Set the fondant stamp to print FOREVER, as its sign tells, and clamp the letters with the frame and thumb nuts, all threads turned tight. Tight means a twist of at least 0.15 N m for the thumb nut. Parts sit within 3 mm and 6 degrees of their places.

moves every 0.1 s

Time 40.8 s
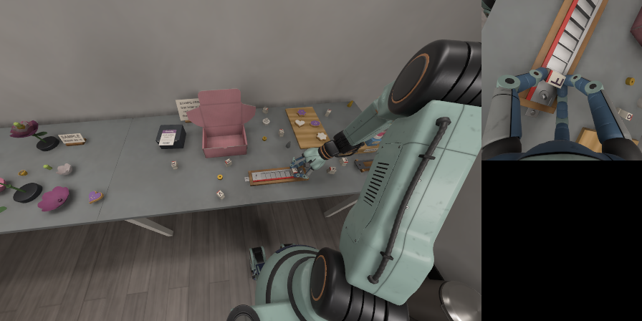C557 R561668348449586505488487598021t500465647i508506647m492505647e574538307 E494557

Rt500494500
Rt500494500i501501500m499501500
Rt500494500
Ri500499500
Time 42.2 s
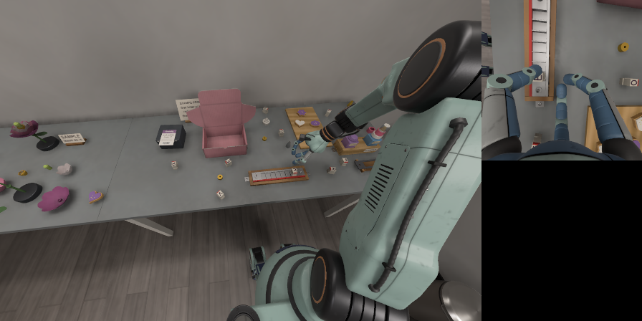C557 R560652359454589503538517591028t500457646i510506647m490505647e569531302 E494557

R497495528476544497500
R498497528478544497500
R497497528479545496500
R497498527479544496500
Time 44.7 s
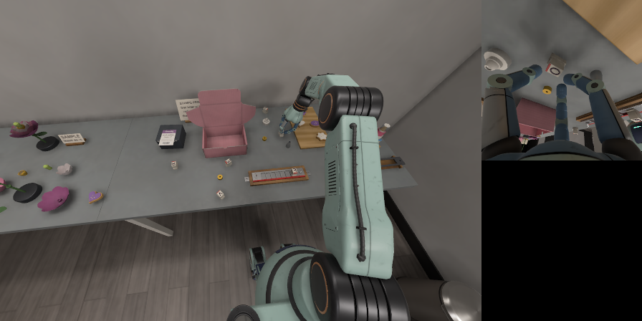C557 R555666404475597496515500401028t500457646i510506647m490505647e561567328 E494557

R499518501
R500514502
R500508501
hold
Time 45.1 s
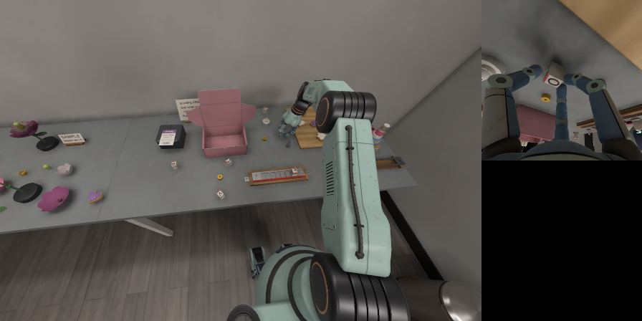C557 R555671405475597496515500401028t500457646i510506647m490505647e561571330 E494557

hold
R500500500t500506500i496497498m504498499
Rt500504501
Rt500504501
Rt500504501m502499499
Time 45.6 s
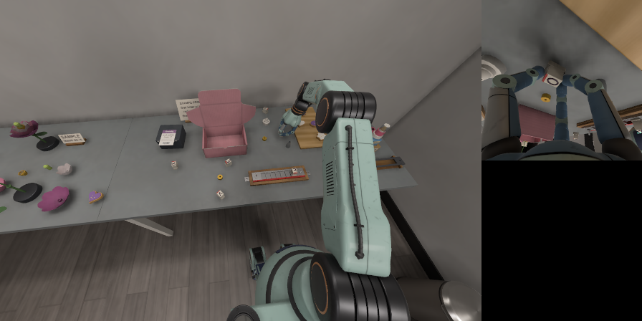C557 R555671405475597496515500401020t500461647i507504646m493504646e561571330 E494557

Rt500505500
Rt500506500
Rt500506500
Ri498499499m502499499
Ri497498499m503498499
Ri498497499
Rt500504499m503497499
Ri498496499m503496499
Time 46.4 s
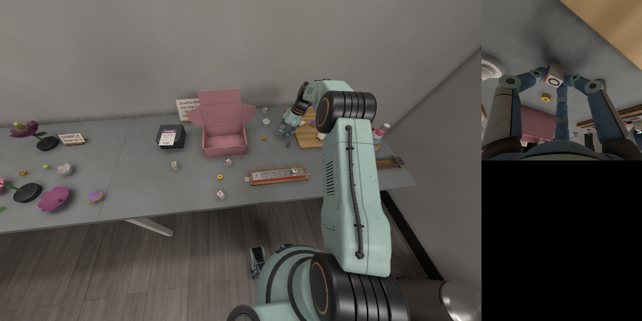C557 R555671405475597496515500401018t500466648i507505646m493505646e561571330 E494557

R500498500i498495499m504495498
R500482498502497499500i497495498m504495497
R500466495505491498500
R499464488511477496500
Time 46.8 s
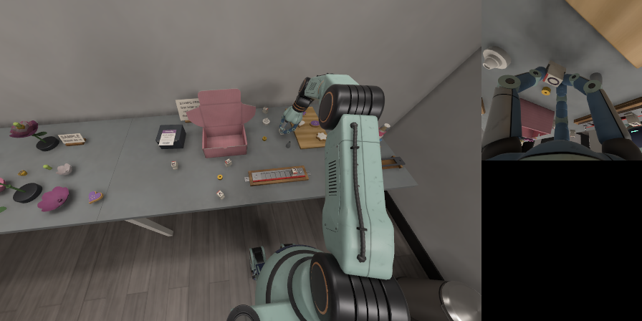C557 R555663404477597499521504402017t500465648i507503647m494503646e561564327 E494557

R498471480516462493500
R498479474517455490500
R498486472516454488500
R498491472513454487500
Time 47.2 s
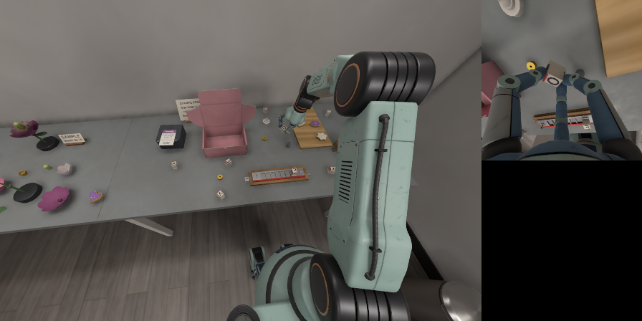C557 R555653394487598513575518437017t500465648i507503647m494503646e556542315 E494557

R498493470511453485500
R499495470508454484500
R499497470505454483500
R498499470501453483500
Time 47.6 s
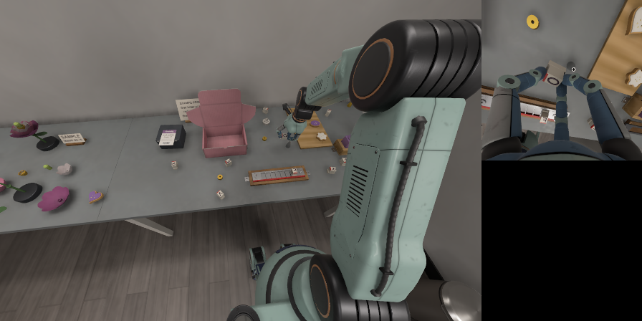C557 R555651381499598522600500504017t500465648i507503647m494503646e553531304 E494557

R498500470498454483500
R499500471494454483500
R499500471491454483500
R499501471488454484500
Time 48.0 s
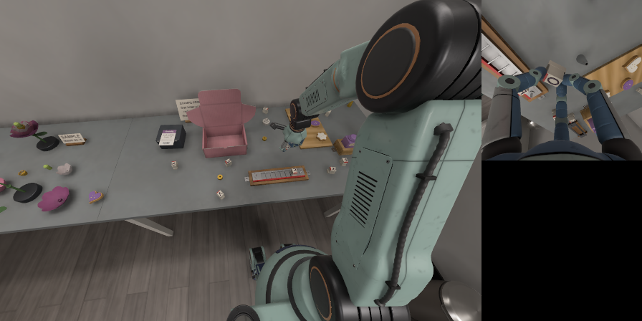C557 R554651368510598519570479569017t500465648i507503647m494503646e549525297 E494557

R499502471486455485500
R498504471484455487500
R498506470483457489500
R499512472486468492500
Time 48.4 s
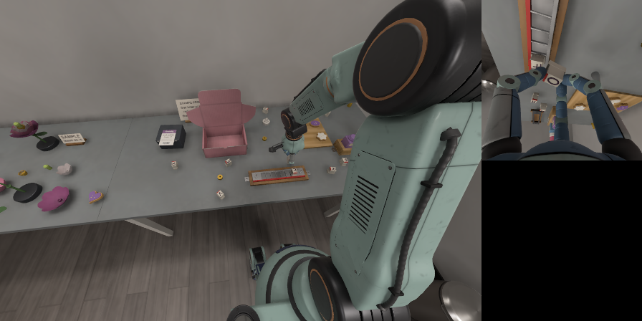C557 R554653355521597508506491599017t500465648i507503646m494503646e546524295 E494557

R500518476491481495500
R499520485495491498500
R499518495
R500516500
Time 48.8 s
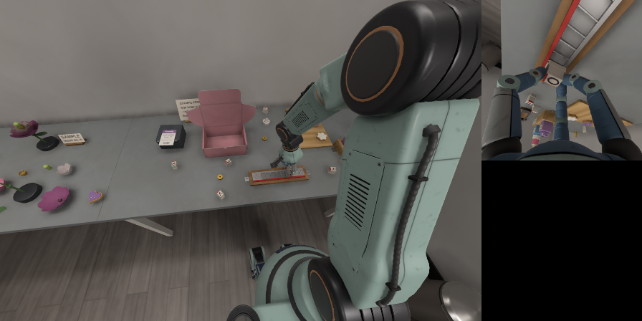C557 R554661348525597504487499599017t500465648i507503646m494503646e545527298 E494557

R500515501
R500509500
hold
hold
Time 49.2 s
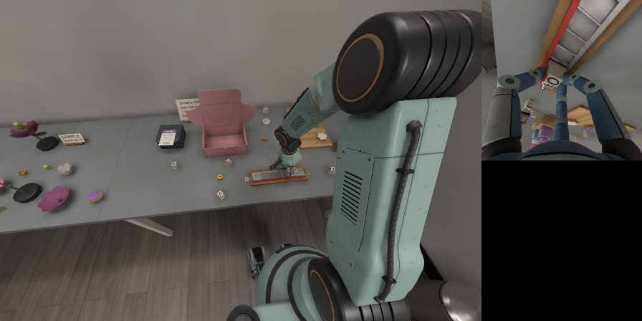C557 R554665348524597504488499599017t500465648i507503646m494503646e545529301 E494557

hold
hold
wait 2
R501501501499501502500
R501501501497502504500
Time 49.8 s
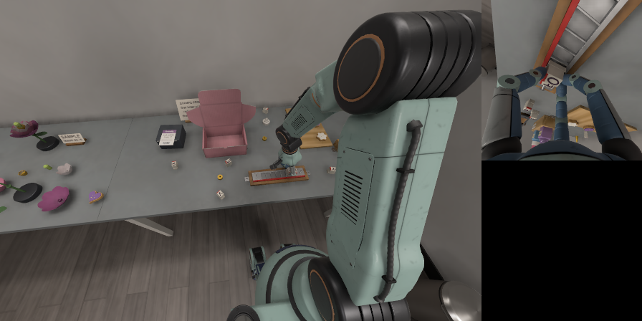C557 R554665348522597502489500599017t500465648i507503646m494503646e545529302 E494557

R501503501498501503500
R500505500
R499506499
R499506500
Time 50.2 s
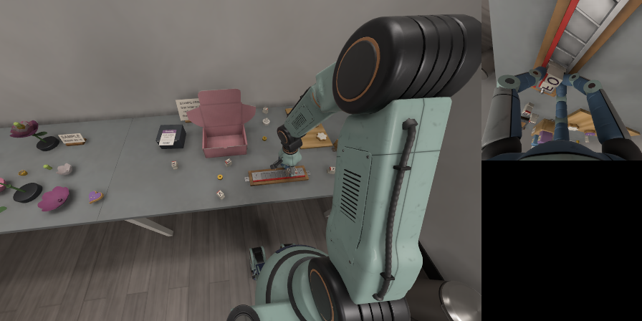C557 R554667348521598501489501599017t500465648i507503646m494503646e546530303 E494557

R500504500
hold
hold
Rt500493500i503501500m497501500
hold
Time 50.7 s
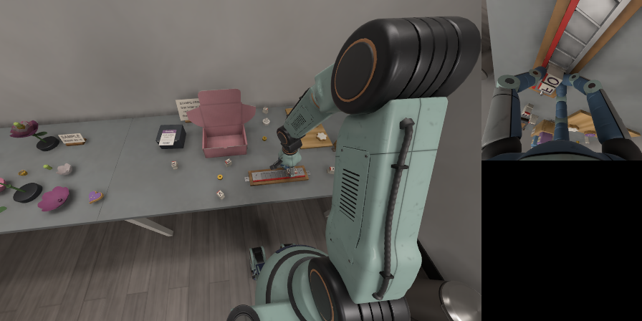C557 R554668348521598501489501599019t500463648i508503646m493503646e546531304 E494557

Rt500493500
Rt500494499i502502500m498502500
Rt500497499
Rt500500499m499502501
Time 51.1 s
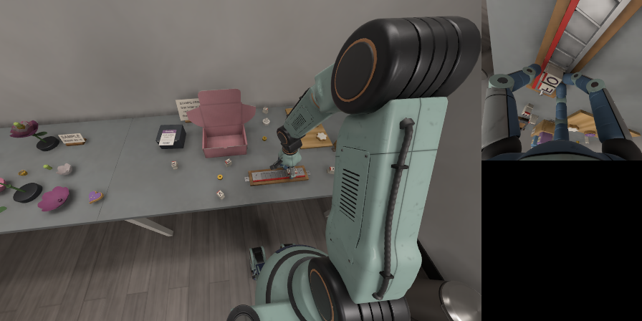C557 R554668348521598501489501599029t500455647i511505646m490505646e546531304 E494557

Rt500502499i500501500
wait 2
R501482500
R504466500501503500500
R519465498507517502500
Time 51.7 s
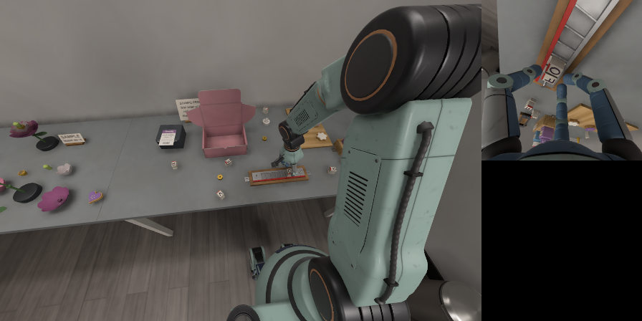C557 R555660348521598501491500600028t500457647i510505646m490506647e547526298 E494557

R536472498513531505500
R545482499516540506500
R547491499515544507500
R547496499512545508500
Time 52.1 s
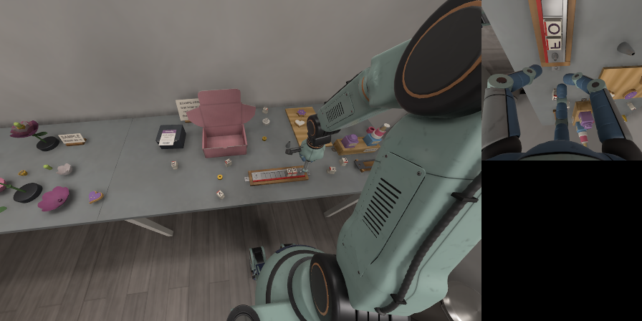C557 R573651348515598512546482587028t500457647i510505646m490506647e555520289 E494557

R548498500509546508500
R548500500504546509500
R548501500499546510500
R548503500496545510500
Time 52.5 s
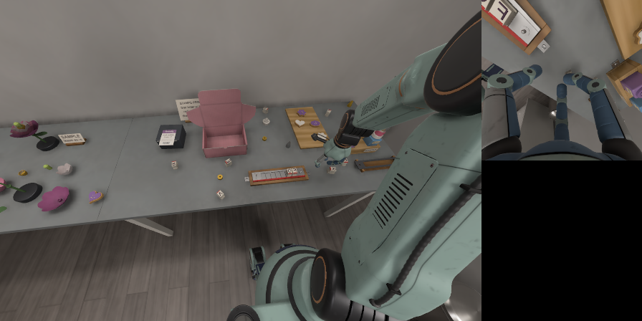C557 R594651348509599510594488533028t500457647i510505646m490506647e565522291 E494557

R547506500495542510500
R540511500495531507500
R530515500496517503500
R516511500498507501500
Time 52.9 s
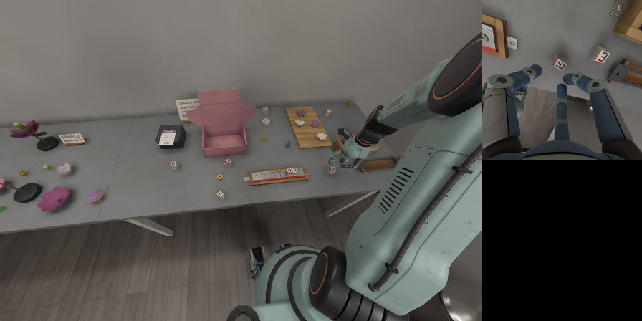C557 R611656348500600500599500487028t500457647i510505646m490506647e577530297 E494557

R504503500500501500500
hold
hold
hold
